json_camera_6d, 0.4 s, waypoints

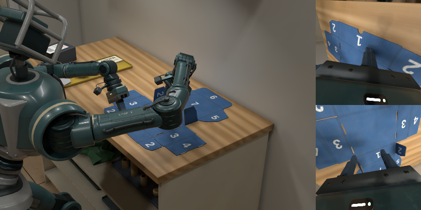R 54 -9 1760, -19 67 72, -53 -68 50, 70. L -130 50 1825, 34 94 -1, -45 17 88, 0. Base. Camera 964, 0 -87 -50
{"right": {"position": [0.054, -0.009, 1.760], "rotation": [-0.827, 0.284, -0.485, -0.529, -0.684, 0.502], "gripper": 0.070}, "left": {"position": [-0.130, 0.050, 1.825], "rotation": [-0.826, 0.292, -0.481, -0.452, 0.167, 0.877], "gripper": 0.000}, "base": [0.000, 0.000, 0.000]}

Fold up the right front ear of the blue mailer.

{"right": {"position": [0.014, 0.059, 1.691], "rotation": [-0.828, 0.277, -0.488, -0.554, -0.541, 0.633], "gripper": 0.070}, "left": {"position": [-0.131, 0.057, 1.827], "rotation": [-0.829, 0.278, -0.486, -0.460, 0.157, 0.874], "gripper": 0.000}, "base": [0.000, 0.000, 0.000]}
